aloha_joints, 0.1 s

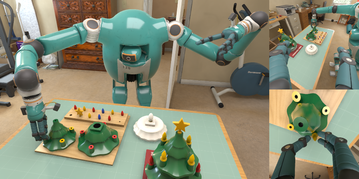R joints 78 71 -51 78 83 -86 14, 576 -390 66, 1 1 -100, 99 16 1, 19, tips 0 -18 146, 12 18 147, -12 18 147. L joints 43 62 34 107 -56 95 -127, 428 290 365, 19 -89 -40, -98 -19 -4, 126, tips 0 75 145, 12 -74 147, -12 -74 147. Torso joints 387. Base. Camera 1129 -82 553, -87 8 -48, 8 100 1
[0.746, 1.090, 0.587, 1.867, -0.986, 1.665, -2.212, 1.00, 0.000, 0.075, 0.145, 0.012, -0.074, 0.147, -0.012, -0.074, 0.147, 1.361, 1.246, -0.885, 1.361, 1.442, -1.500, 0.243, 0.15, 0.000, -0.018, 0.146, 0.012, 0.018, 0.147, -0.012, 0.018, 0.147, 0.387, 0.000, 0.000, 0.000]

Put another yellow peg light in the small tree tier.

[0.746, 1.090, 0.587, 1.866, -0.986, 1.665, -2.213, 1.00, 0.000, 0.075, 0.145, 0.012, -0.074, 0.147, -0.012, -0.074, 0.147, 1.381, 1.260, -0.874, 1.373, 1.454, -1.532, 0.248, 0.15, 0.000, -0.019, 0.146, 0.012, 0.018, 0.147, -0.012, 0.018, 0.147, 0.387, 0.000, 0.000, 0.000]
